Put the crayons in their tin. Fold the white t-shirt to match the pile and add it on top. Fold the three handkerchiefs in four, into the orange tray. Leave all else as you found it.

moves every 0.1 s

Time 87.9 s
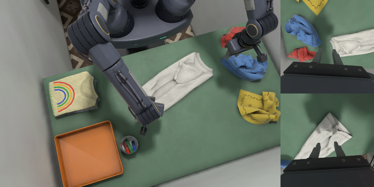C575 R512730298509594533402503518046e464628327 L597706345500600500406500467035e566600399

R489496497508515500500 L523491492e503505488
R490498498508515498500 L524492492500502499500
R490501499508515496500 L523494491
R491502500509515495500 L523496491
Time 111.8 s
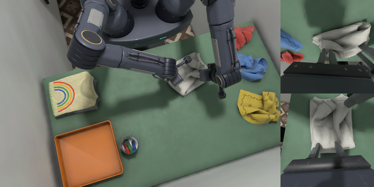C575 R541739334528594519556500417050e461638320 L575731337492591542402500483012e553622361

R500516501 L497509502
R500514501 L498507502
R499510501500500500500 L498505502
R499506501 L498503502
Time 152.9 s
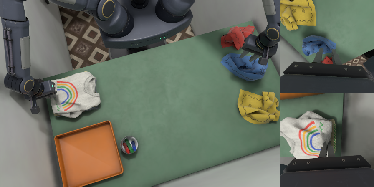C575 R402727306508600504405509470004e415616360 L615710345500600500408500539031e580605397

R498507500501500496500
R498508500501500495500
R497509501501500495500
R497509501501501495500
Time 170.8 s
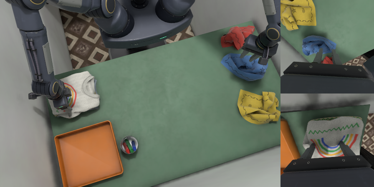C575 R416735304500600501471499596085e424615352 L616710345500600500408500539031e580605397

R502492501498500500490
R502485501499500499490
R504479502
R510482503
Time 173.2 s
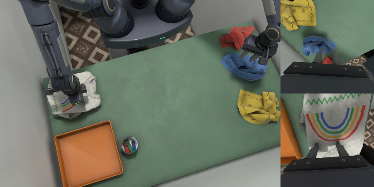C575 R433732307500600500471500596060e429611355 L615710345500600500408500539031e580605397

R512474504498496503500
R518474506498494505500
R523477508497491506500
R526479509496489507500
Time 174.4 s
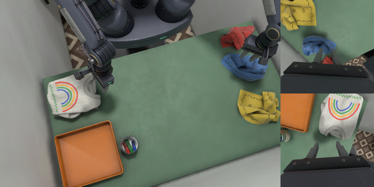C575 R457710315479596484440500580060e435602372 L616710345500600500408500539031e580605397

hold
L501501498500502500497
L502504494500505500500
L504508489500508500500
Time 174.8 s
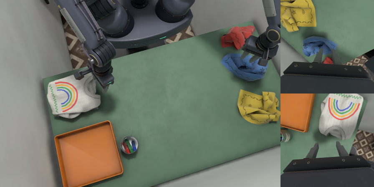C575 R458710315479597484440500580060e435602372 L616711344500600500409500542027e580606395

L506510483499511500500
L507513479499514500500
L508514478500516500500
L509515477500517500500
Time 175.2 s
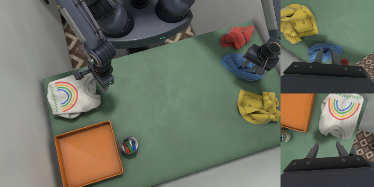C575 R458710315479597484440500580060e435602372 L619716336500600500418500557028e584611386

L508515477499517500500
L508515477499517499500
L508514477499516499500
L508514476499516500500
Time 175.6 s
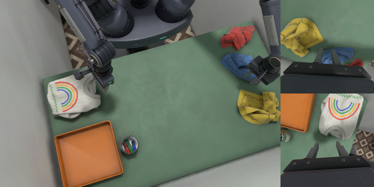C575 R457710315479597484440500580060e435602372 L623724324500600500438500578028e588618377

L508514478500515500500
L507516481500514500500
L506517485499511500500
L504518491499507500500
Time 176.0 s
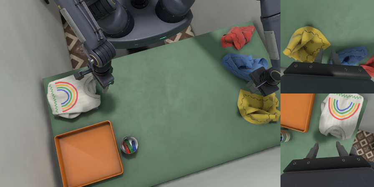C575 R458710315479597484440500580060e435602372 L626731315500600500456500590028e593627370

L502519496e501512489
L500518499499501499500
L499516500
L499512501500500500500
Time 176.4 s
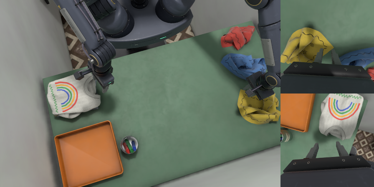C575 R457710315479597484440500580060e435602372 L627739314500600500458501591028e593632366

L500507501
L500503501
hold
L499499501
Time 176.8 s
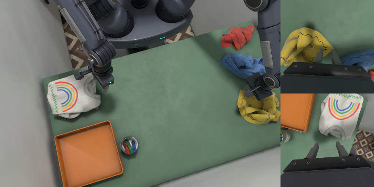C575 R458710315479597484440500580060e435602372 L627742314500600500458500591028e594633365

hold
hold
L500501501
L500503501
L499506501
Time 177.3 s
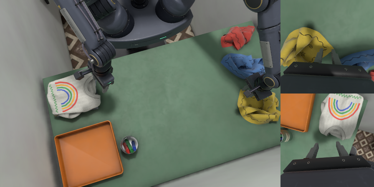C575 R458710315479597484440500580060e435602372 L627742314500600500458500591028e594633365

L499508500
L500510500
L500509501
L500507501
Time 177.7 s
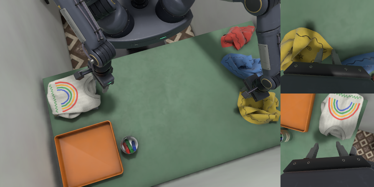C575 R458710315479597484440500580060e435602372 L627747314500600500458500591028e595636363

L500504501
hold
hold
L500501501500500500497
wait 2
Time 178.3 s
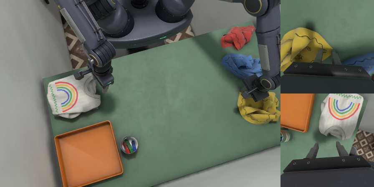C575 R457710315479597484440500580060e435602372 L627747314500600500458500591028e595636363

hold
L500501501500500500497
hold
L500501501500500500497
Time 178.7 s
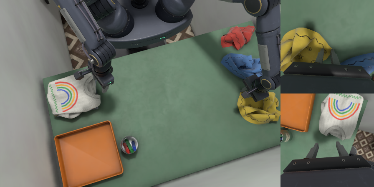C575 R457710315479597484440500580060e435602372 L627747314500600500458500591019e595636363

hold
L499501501500500500497
hold
L500501501499500500497
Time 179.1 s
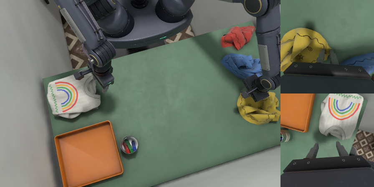C575 R457710315479597484440500580060e435602372 L627747314500600500458500591014e595636363

hold
L500501501500500500497
hold
L500501501500500500497
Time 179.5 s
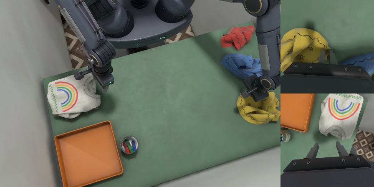C575 R457710315479597484440500580060e435602372 L627747314500600500458500591007e595636363

hold
L500501501500500500497
hold
hold
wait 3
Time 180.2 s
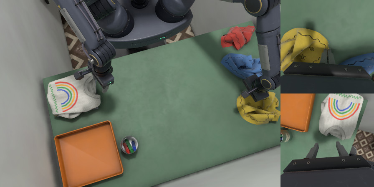C575 R457710315479597484440500580060e435602372 L627747314500600500458500591002e595636363

L499496501499500499497
L499489501498500499500
L499477502496500499500
L499467503495500498504
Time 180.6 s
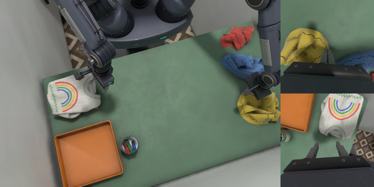C575 R458710315479597485440500580060e435602372 L627741314501600495458505591002e594632366

L498460503495500497500
L498458503494500497500
L496457503493501497500
L495457504493502498500
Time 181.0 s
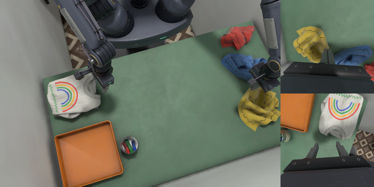C575 R458710315479597485440500580060e435602372 L625722315506599486460516590002e590619377

L491458503492505498500
L487459503490507498500e490476533
L484460503489509498500
L482460502489510498500
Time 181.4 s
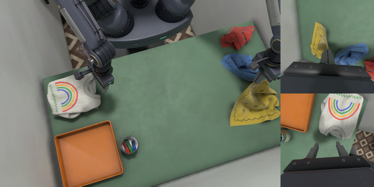C575 R457710315479597485440500580060e435602372 L620704316507595470471531591002e586609392

L482460502488511498500
L482461503488511498500
L482459503488511498500
L481459502488510498500
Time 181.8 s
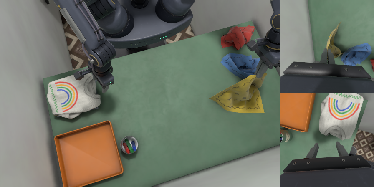C575 R458710315479597485440500580060e435602372 L612686317504588452487548587002e584603410

L481460502488510498500
L481462502489511498500
L479464500490511499500
L475468498491510500500
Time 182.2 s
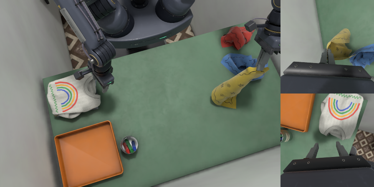C575 R458710315479597485440500580060e435602372 L603670317497579439502561579002e582602424

L470472494492509500500
L465477491493508500500
L463480489494508501500
L463482489495508502500
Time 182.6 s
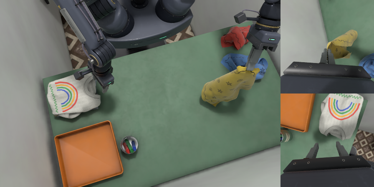C575 R457710315479597485440500580060e435602372 L588661312489572432511569572002e582601428

L462483488495508502500
L461483488495508501500
L461482488495508501500
L463482489495507502500
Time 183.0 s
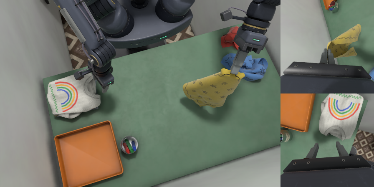C575 R457710315479597484440500580060e435602372 L571653306479567429518574565002e582601426

L461482488496508502500
L462483488496508501500
L462482488495508501500
L462482489495508502500
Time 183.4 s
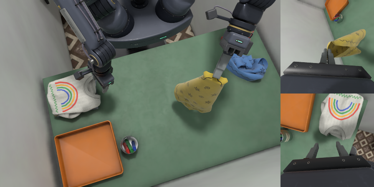C575 R457710315479597484440500580060e435602372 L556647301470563428523578559002e581601421

L466484490495507502500
L470486491496506501500
L478489494497504501500
L485493496498503501500
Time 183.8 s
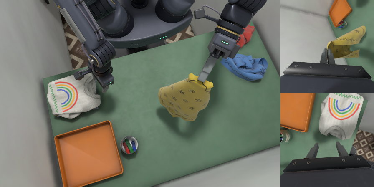C575 R457710315479597484440500580060e435602372 L542641297462558428526581552002e580601416

L493496499
hold
hold
hold
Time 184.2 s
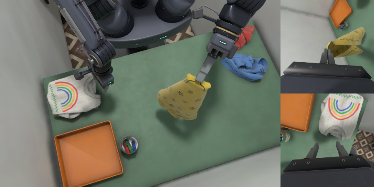C575 R457710315479597484440500580060e435602372 L541640296461558428527582551002e580601415

hold
hold
L501499501
hold
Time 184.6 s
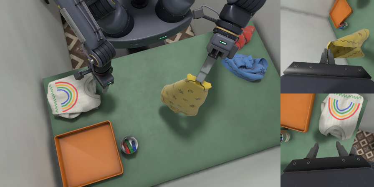C575 R457710315479597484440500580060e435602372 L542640296462558428527582551002e580601415

hold
hold
hold
hold
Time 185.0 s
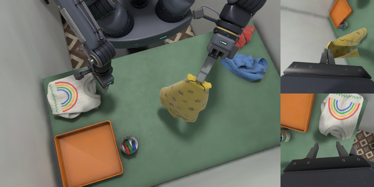C575 R457710315479597484440500580060e435602372 L542640296462558428527582551002e580601415

hold
hold
hold
hold
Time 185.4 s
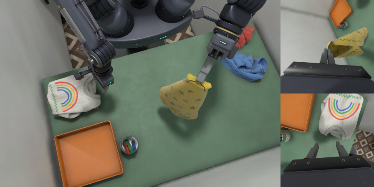C575 R457710315479597484440500580060e435602372 L542640296462558428527582551002e580601415

hold
hold
hold
hold
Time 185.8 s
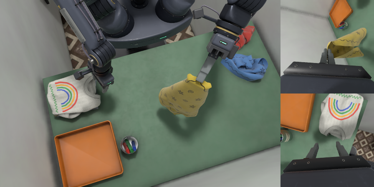C575 R457710315479597484440500580060e435602372 L542640296462558428527582551002e580601415

hold
hold
hold
hold
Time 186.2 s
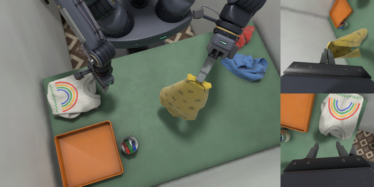C575 R457710315479597484440500580060e435602372 L542640296462558428527582551002e580601415

hold
hold
hold
hold
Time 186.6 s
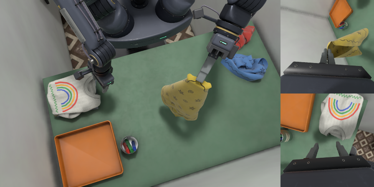C575 R457710315479597484440500580060e435602372 L542640296462558428527582551002e580601415

hold
hold
hold
hold
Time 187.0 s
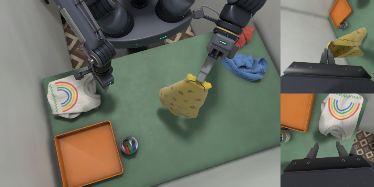C575 R457710315479597484440500580060e435602372 L542640296462558428527582551002e580601415

hold
hold
hold
hold
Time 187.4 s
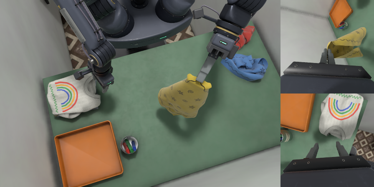C575 R457710315479597484440500580060e435602372 L542640296462558428527582551002e580601415

hold
hold
hold
hold
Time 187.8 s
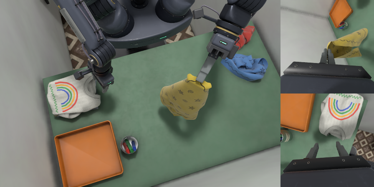C575 R457710315479597484440500580060e435602372 L542640296462558428527582551002e580601415

hold
hold
hold
hold
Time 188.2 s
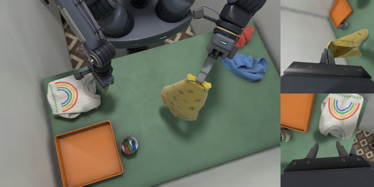C575 R457710315479597484440500580060e435602372 L542640296462558428527582551002e580601415

hold
hold
hold
hold
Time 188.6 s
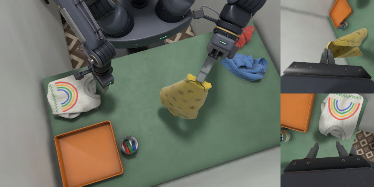C575 R457710315479597484440500580060e435602372 L542640296462558428527582551002e580601415

hold
hold
hold
hold
hold
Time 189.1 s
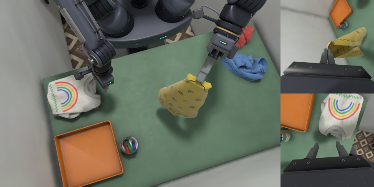C575 R457710315479597484440500580060e435602372 L542640296462558428527582551002e580601415

L499500503500498500500
L498500505501496499500
L495500508503493499500
L493501511505490500500
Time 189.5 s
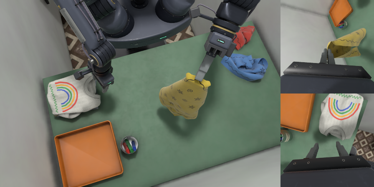C575 R457710315479597485440500580060e435602372 L541640298466559427524580554002e579601417

L492501513505487500500
L492500513505486499500
L492500513506486499500
R500499501 L492501513506486500500
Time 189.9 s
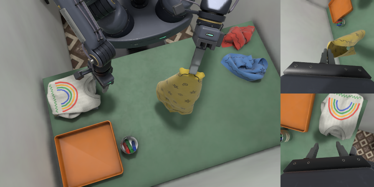C575 R457710315479597485440500580060e435602372 L537641303482566427512575565002e577600419

L492501514506485500500
L492501514506485500500
L491501514506485500500
L492501513506486500500
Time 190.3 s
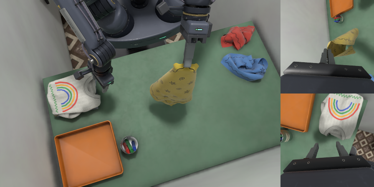C575 R457710315479597485440500580060e435602372 L533642309498572431497569572002e574599417

L492501514506486500500
L492500514506486500500
L491500514506485499500e483498492
L492501514506486499500
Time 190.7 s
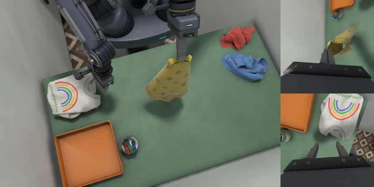C575 R457710315479597485440500580060e435602372 L530642314512578439481562576002e568598413

L492502514506486500500
L493503513506486501500
L493503512505486502500
L493504512504485503500
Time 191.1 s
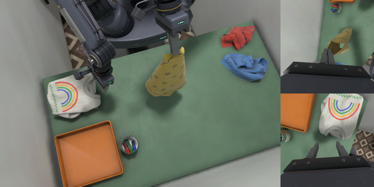C575 R457710315479597485440500580060e435602372 L527643319523583449466556575002e562598410

L493505513504486504500
L493505513504486504500
L493505512504486504500
L493504512504486504500
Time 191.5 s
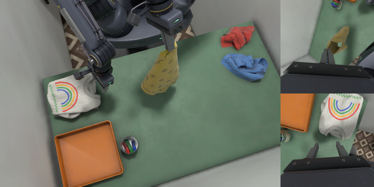C575 R457710315479597485440500580060e435602372 L523646324528588461444548568002e557598407

L493505512505486503500
L493505513505485504500
L494505512504486504500
L494505512504486504500
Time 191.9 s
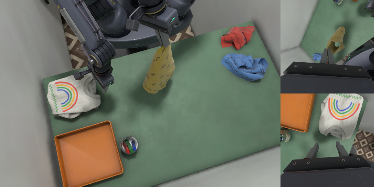C575 R457710315479597485440500580060e435602372 L520648329531591473428540557002e553598404

L496507511504487503500
L500510508503489503500
L505515503503492503500
L511520499503495503500
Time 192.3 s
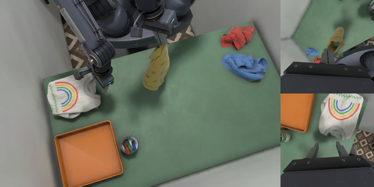C575 R457710315479597485440500580060e435602372 L519653332530594484418534545002e551599402

L516525495502498503500
L519526493501500503500
L520527492501500503500
L519526493501500503500
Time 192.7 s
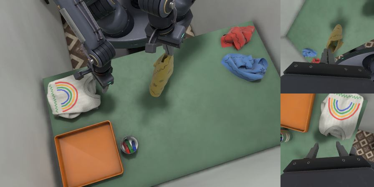C575 R457710315479597485440500580060e435602372 L527665328526596487415529545002e555599401

L519526493501500503500
L520527492501500503500
L521527491501500503500
L521525490501500504500
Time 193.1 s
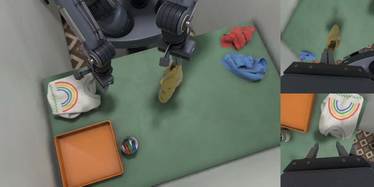C575 R457710315479597484440500580060e435602372 L535676325522597489414525545002e558600398

L521524490502500504500
L522524490502500504500
L522524489502500504500
L522524490502500505500
